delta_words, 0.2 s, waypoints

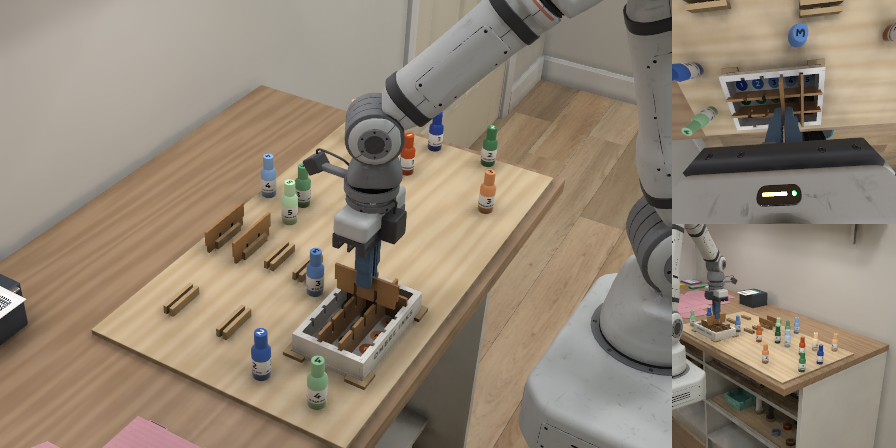R 65 797 1013, 1 100 -1, 51 0 86, 3. Camera 894, 2 58 82, 100 -3 0

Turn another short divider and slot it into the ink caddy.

R right 2 down 18 near 2 tipaway 1 tipleft 1 close 3
